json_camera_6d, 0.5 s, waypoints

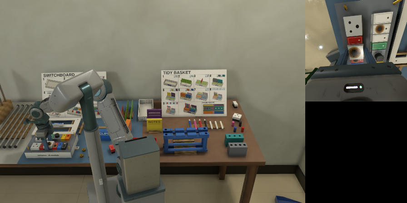R -568 230 1518, 2 84 54, 2 -54 84, 49. Base. Camera 1064, -2 -84 -54
{"arm": {"position": [-0.568, 0.230, 1.518], "rotation": [-1.000, 0.006, 0.025, 0.017, -0.538, 0.842], "gripper": 0.049}, "base": [0.000, 0.000, 0.000]}

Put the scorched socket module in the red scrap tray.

{"arm": {"position": [-0.561, 0.182, 1.475], "rotation": [-0.980, 0.129, -0.152, -0.198, -0.531, 0.824], "gripper": 0.039}, "base": [0.000, 0.000, 0.000]}
